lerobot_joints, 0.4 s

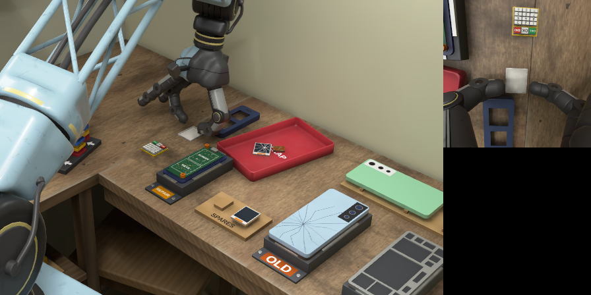R joints -8 58 16 72 -7 62 -60, 794 250 19, -22 6 -97, 16 99 3, 35, tips 0 -30 158, 30 124 157, 0 28 160, -30 124 157. Torso joints 476. Camera -268 -545 806, 70 47 -53, 57 -82 2
{"j1.pos": -7.6, "j2.pos": 58.3, "j3.pos": 15.6, "j4.pos": 72.2, "j5.pos": -6.9, "j6.pos": 61.6, "j7.pos": -59.9, "grip.pos": 23, "thumb_x.pos": 0.0, "thumb_y.pos": -30.4, "thumb_z.pos": 158.1, "index_x.pos": 30.3, "index_y.pos": 124.5, "index_z.pos": 157.2, "middle_x.pos": 0.0, "middle_y.pos": 28.4, "middle_z.pos": 160.1, "ring_x.pos": -30.3, "ring_y.pos": 124.3, "ring_z.pos": 157.1, "t1.pos": 475.7}

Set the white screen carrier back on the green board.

{"j1.pos": -7.5, "j2.pos": 58.3, "j3.pos": 15.5, "j4.pos": 72.7, "j5.pos": -7.0, "j6.pos": 60.7, "j7.pos": -59.9, "grip.pos": 23, "thumb_x.pos": 0.0, "thumb_y.pos": -30.4, "thumb_z.pos": 157.4, "index_x.pos": 30.3, "index_y.pos": 123.8, "index_z.pos": 157.8, "middle_x.pos": 0.0, "middle_y.pos": 28.5, "middle_z.pos": 160.0, "ring_x.pos": -30.3, "ring_y.pos": 124.2, "ring_z.pos": 157.5, "t1.pos": 475.6}
